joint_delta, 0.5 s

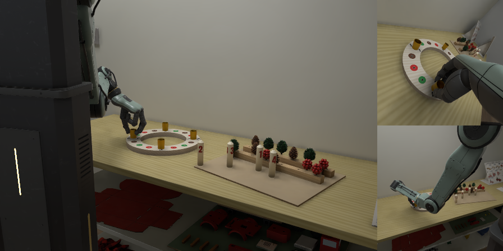R joints -22 25 78 -38 -110 95, 618 85 59, 0 0 -100, 11 -99 0, 21, tips 20 36 149, 31 75 150, 8 76 150, -13 51 68. Torso joints 647. Base. Camera -813 -559 506, 93 26 -26, 27 -96 1

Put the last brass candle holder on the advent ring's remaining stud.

R504436596505595321508t500495500i500505500m500505500r500500500 B500500500
